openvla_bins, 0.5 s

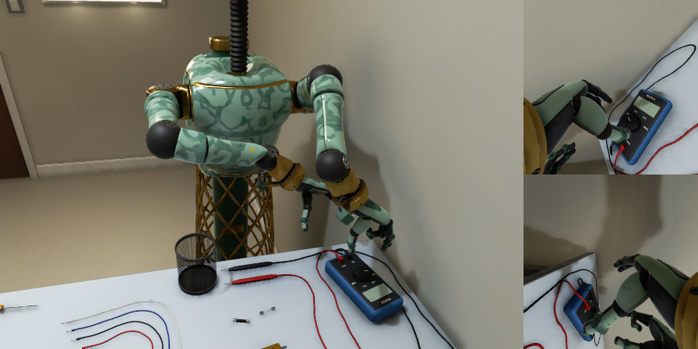R 147 104 821, 32 94 -6, 87 -27 41, 81, tips 13 -20 98, 18 98 99, 3 99 100. L 209 142 715, -5 88 47, -98 5 -19, 38, tips 13 -5 105, 13 -74 105, 5 -37 63. Camera 588, 3 -87 -49

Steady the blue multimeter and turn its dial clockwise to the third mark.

139 139 121 105 133 131 255 128 128 128 128 128 128 128 128 128 129 129 131 132 125 124 118 128 128 128 128 128 128 128 128 128
